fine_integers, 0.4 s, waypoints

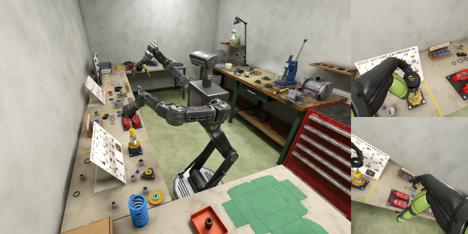R 400 -360 523, 0 0 -100, 98 -20 0, 96, tips 15 -13 123, 24 106 124, 6 106 125, -10 41 66, -22 39 60. L 551 -119 338, 0 -49 -87, -100 2 0, 49, tips 15 -13 124, 24 -77 125, 6 -77 125, -10 -43 56, -22 -42 51. Base. Camera 607 951 929, -30 -80 -51, -94 35 0
40021,-36022,52339,24377,19813,-44,9600,1528,-1264,12289,2416,10589,12400,590,10641,12504,-1003,4060,6624,-2159,3870,5974,55085,-11873,33799,19170,-19481,5083,4858,1497,-1336,12431,2365,-7700,12549,624,-7688,12532,-984,-4273,5585,-2182,-4181,5058,0,0,0

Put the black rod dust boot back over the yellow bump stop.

40018,-36025,52338,24373,19806,-57,9600,1533,-1252,12256,2406,10555,12357,583,10626,12469,-1007,4076,6577,-2133,3875,5984,55031,-11966,26563,19173,-19479,5077,3411,1637,-3451,12123,2261,-6677,12339,595,-6649,12214,-996,-4296,5578,-2146,-4183,5048,-3,-6,-3
